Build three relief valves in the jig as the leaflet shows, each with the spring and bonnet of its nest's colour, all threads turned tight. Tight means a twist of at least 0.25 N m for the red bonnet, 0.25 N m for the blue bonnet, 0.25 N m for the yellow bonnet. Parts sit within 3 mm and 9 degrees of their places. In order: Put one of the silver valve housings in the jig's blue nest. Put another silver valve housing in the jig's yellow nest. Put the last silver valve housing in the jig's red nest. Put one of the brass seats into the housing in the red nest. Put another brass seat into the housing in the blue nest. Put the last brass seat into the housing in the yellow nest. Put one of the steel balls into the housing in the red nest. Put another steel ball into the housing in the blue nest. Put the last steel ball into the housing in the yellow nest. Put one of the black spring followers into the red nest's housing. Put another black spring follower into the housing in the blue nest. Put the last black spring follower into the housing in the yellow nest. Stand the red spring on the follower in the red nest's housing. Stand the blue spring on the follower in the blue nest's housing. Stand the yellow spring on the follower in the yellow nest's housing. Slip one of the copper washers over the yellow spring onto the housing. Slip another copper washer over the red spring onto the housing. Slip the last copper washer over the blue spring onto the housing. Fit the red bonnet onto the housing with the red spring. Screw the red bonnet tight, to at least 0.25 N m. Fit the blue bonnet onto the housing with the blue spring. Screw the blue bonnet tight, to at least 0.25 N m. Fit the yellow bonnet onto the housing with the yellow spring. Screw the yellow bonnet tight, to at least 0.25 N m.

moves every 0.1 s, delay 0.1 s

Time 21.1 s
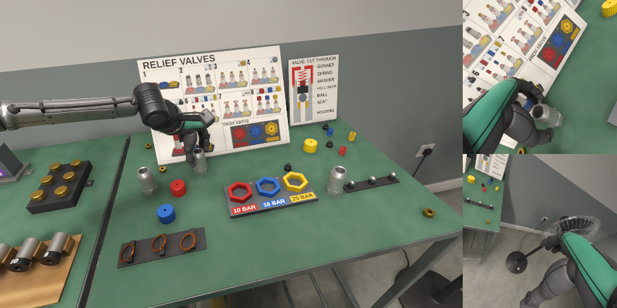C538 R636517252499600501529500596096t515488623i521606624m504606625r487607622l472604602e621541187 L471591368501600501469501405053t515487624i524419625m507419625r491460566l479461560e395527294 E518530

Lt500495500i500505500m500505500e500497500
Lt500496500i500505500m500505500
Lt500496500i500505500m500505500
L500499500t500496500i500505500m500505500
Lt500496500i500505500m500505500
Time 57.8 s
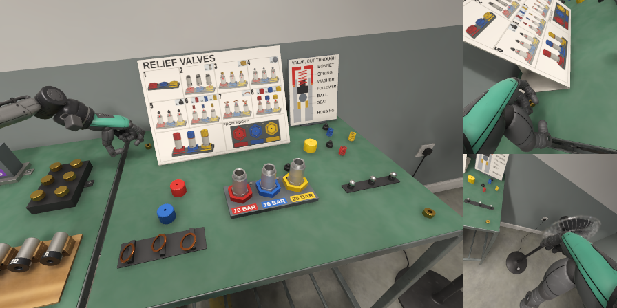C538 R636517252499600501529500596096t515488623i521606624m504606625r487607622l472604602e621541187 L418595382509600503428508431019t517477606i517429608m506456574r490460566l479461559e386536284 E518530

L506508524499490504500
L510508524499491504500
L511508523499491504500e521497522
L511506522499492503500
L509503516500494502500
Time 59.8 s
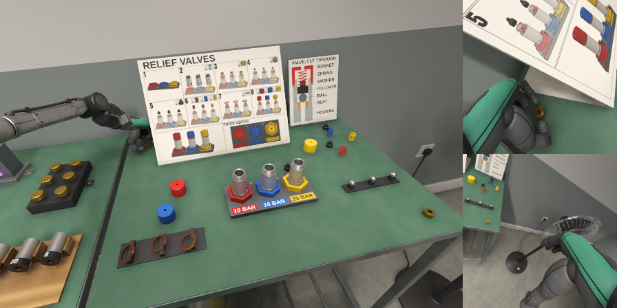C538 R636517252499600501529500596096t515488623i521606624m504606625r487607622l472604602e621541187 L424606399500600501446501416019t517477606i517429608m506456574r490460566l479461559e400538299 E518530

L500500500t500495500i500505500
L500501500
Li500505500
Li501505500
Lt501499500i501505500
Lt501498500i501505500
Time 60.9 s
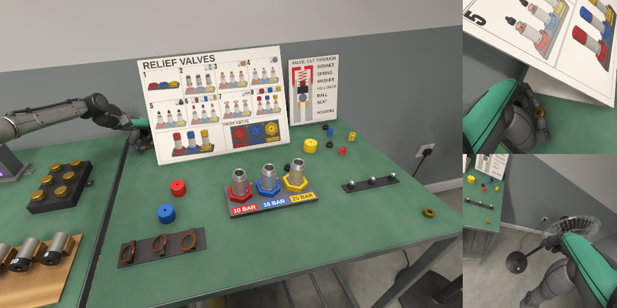C538 R636517252499600501529500596096t515488623i521606624m504606625r487607622l472604602e621541188 L424606399500600501446501416007t518470606i518439608m506456573r490460566l479461559e400539299 E518530

Lt500497499i501505498m500500497r500500497l501500497
Lm500500497r500500497l501499498
Lm500500497l501499498
Lm500500497r500500497l500500498
Lm500500497r500499497l500500498
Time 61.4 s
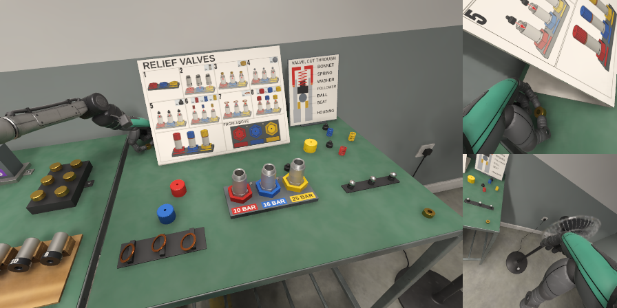C538 R636517252499600501529500596096t515488623i521606624m504606625r487607622l472604602e621541188 L423606399500600501446501416006t518469606i518439608m506456568r490460561l479460555e400539299 E518530

L500498500
L499490498m500499498l500499499
L497481494501499499500
L494479488501499498500r500499499l500499499
L492481482501499497500
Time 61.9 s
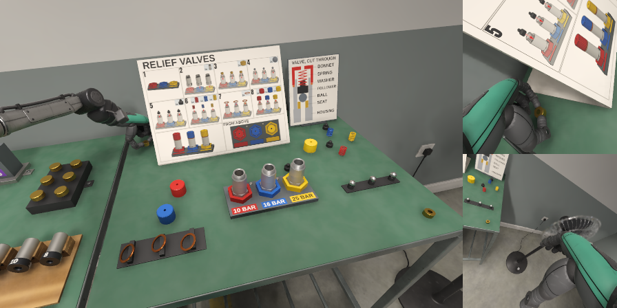C538 R636517252499600500529500596096t515488623i521606624m504606625r487607622l472604602e620541187 L423601397501600502447502416007t518469606i518439608m506455565r490459558l478459553e398537297 E518530

L493483477501499496500
L495484473501499496500
L500484471501500496500
L505485471501500497500
L512487473501500498500
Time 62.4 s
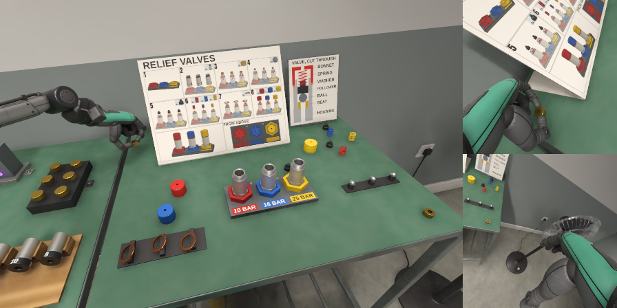C538 R637517252499600501529500596096t515488623i521606624m504606625r487607622l472604602e621541187 L421592384508600504448508415007t518469606i518439608m506455565r490458557l478459552e385535283 E518530

L519488475
L526489477500500499500
L533490479
L541491480499500500500
L547491480499500501500
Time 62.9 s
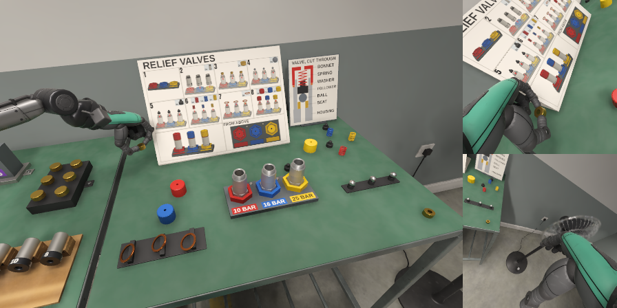C538 R636517252499600501529500596096t515488623i521606624m504606625r487607622l472604602e621541188 L435586371509599506448510415007t518469606i518439608m506455565r490458557l478459552e379535273 E518530

L551491481
L552492483499501501500e509491517
L552493484498501501500e513489522
L552493485499500501500e515487523
L552495485499500502500
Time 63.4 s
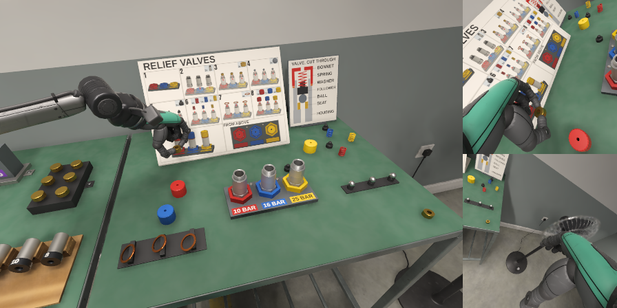C538 R637518252499600500529500596096t515488623i521606624m504606625r487607622l472604602e621541188 L462582361507600504447507415007t518469606i518439608m506455565r490458557l478459552e383532280 E518530

L552493486
L552494485499501501500
L552494485499501502500
L553496485e536485528
L552496486499500501500t498498499m500500499
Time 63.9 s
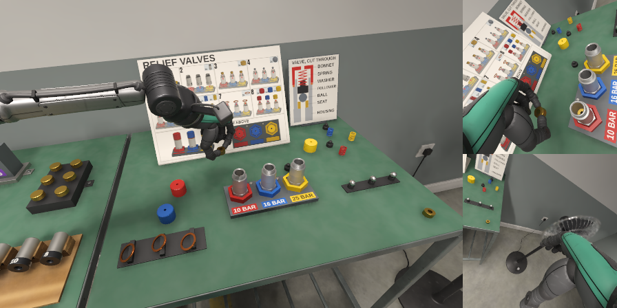C538 R636517252499600501529500596096t515488623i521606624m504606625r487607622l472604602e621541188 L491579353503600502446504416007t518469606i518439608m506455565r490458557l478459552e396526295 E518530

L546497488499500501500
L539500489499501501500
L530502492500501501500
L522503494
L513508496500500500500
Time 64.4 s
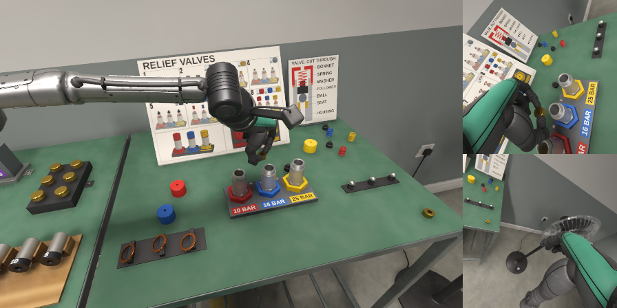C538 R637518252499600500529500596096t515488623i521606624m504606625r487607622l472604602e620541187 L513579347501600501446501416007t517469607i518439608m506455564r490458557l478459552e415521306 E518530

L507511498
L503507499e506500502
L501502499e502496500
L500499499500500500500e501499500
Le501499500
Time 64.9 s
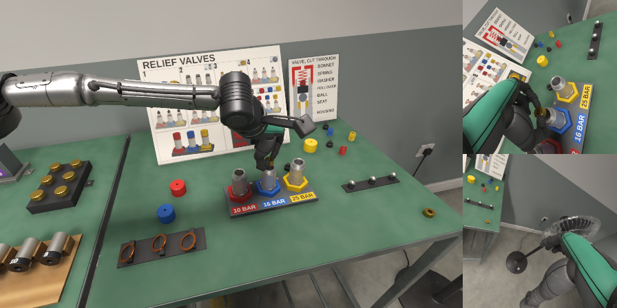C538 R636517252499600501529500596096t515488623i521606624m504606625r487607622l472604602e620541187 L516582346501600501446501416007t517469607i518439608m506455564r490458557l478459552e419521307 E518530

hold
hold
L500502500
L500505500
L500505500
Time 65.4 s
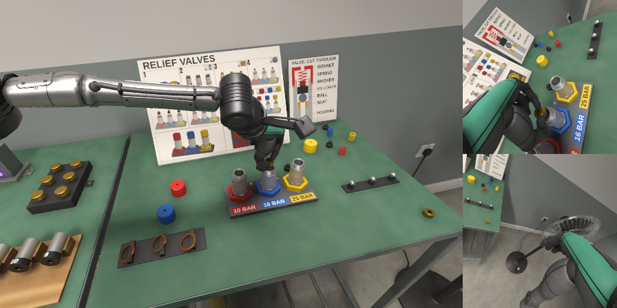C538 R636518252499600501529500596096t515488623i521606624m504606625r487607622l472604602e620541187 L516583346501600501446501416007t517469607i518439608m506455564r490458557l478459552e419521307 E518530

L500504500
L500504500
L500505500
hold
hold
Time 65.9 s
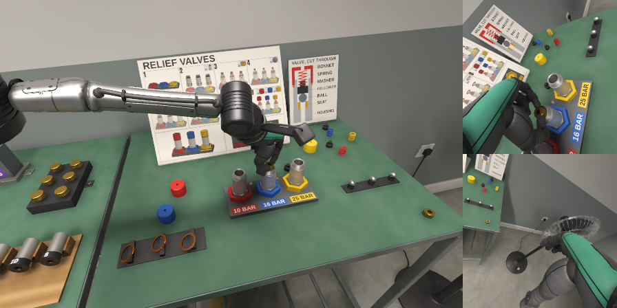C538 R636517252499600501529500596096t515488623i521606624m504606625r487607622l472604602e620541187 L516586346501600501446501416007t517469607i518439608m506455564r490458557l478459552e419523308 E518530

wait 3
L500501500
hold
hold
L499500500
hold
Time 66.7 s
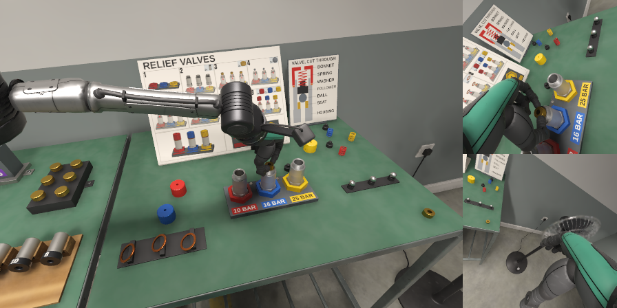C538 R637517252499600501529500596096t515488623i521606624m504606625r487607622l472604602e621541188 L516586347501600501446501416007t517469607i518439608m506455564r490458557l478459552e419523308 E518530

hold
Lt500499499i500504498
Li500502500
Lt500501500i500499500
L500500500t500502500
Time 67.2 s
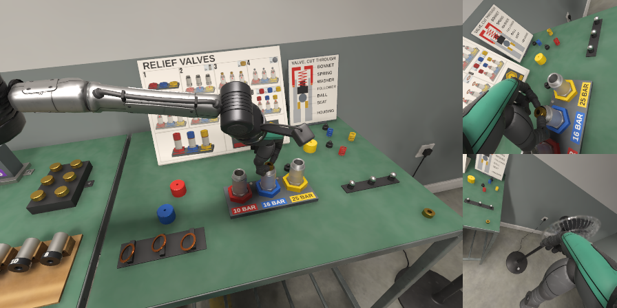C538 R636518252499600501529500596096t515488623i521606624m504606625r487607622l472604602e620541188 L516586346501600501446501416007t517469606i518439608m506455564r490458557l478459552e419523308 E518530

Lt500502500i500498500
Lt500503500i500497500
Lt500504500i500496500
Lt500502500i500496500
Lm500501502r500501502l500501501
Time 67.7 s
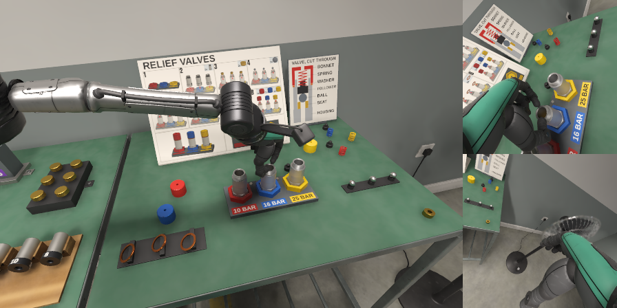C538 R636517252499600501529500596096t515488623i521606624m504606625r487607622l472604602e620541187 L516586346501600501446501416013t517473607i518435608m506455564r490458557l478459552e419523308 E518530

Lt500499500m500501505r500500503l500500503
Li499500500m500501507r500501503l501502505
Lm500500506l500501503
Lm500500505r500500502
Lr500500502l500500502
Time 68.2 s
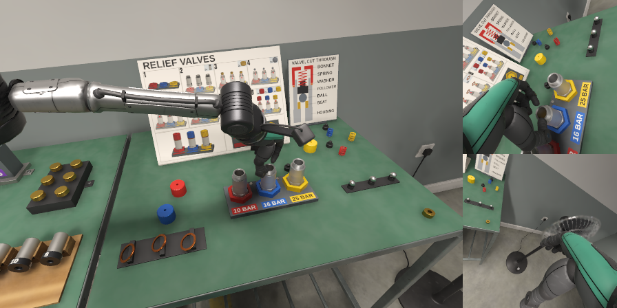C538 R636517252499600501529500596096t515488623i521606624m504606625r487607622l472604602e620541187 L516586346501600501446501416013t517473607i517433608m506457571r490459561l478460556e419523308 E518530

R500500500
R500501501 Lr500500502
R500502503500500501500 Lr500500502l501500501
R499502505501500502500
R499503506501500503500e501504505 Lr500500502l500500501
